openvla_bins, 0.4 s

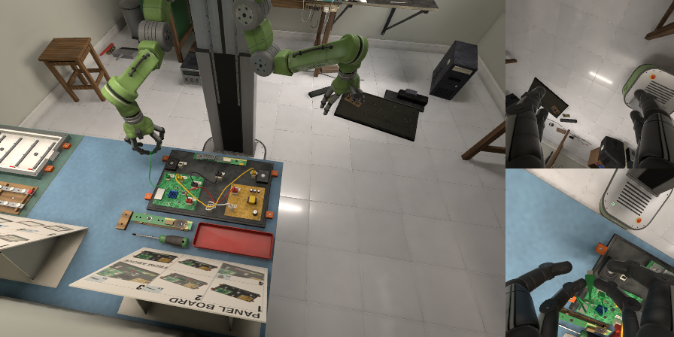R -388 -79 905, 0 56 83, 94 -29 20, 44, tips 18 -30 130, 18 30 131, -18 13 145, -18 -13 145. L 358 -262 956, 22 41 88, -95 30 9, 126, tips 18 74 147, 18 -74 147, -18 -74 147, -18 74 147. Base. Camera 825, 1 -55 -83

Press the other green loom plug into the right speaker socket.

129 126 128 127 128 128 89 128 128 128 128 128 128 128 128 128 128 128 128 129 126 129 128 128 128 255 128 128 128 128 128 128 128 128 128 128 128 128 128 128 128
